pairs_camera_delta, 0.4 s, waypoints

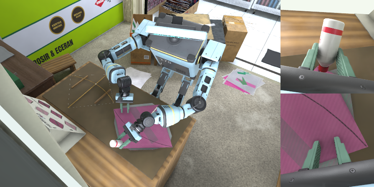R -102 114 1240, -2 88 47, -100 -2 1, 30. L -117 280 1044, -75 66 2, -54 -64 54, 36. Base. Camera 1034, 1 -66 -75

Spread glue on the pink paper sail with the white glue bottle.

R: position x=+0 y=+3 z=+4 rotation rx=+0.3 ry=+0.0 rz=+0.0 grip=+1 | L: position x=-3 y=-3 z=-11 rotation rx=-0.1 ry=-0.3 rz=-0.3 grip=-36 | base forward=+0 left=+0 turn_left=+0.0
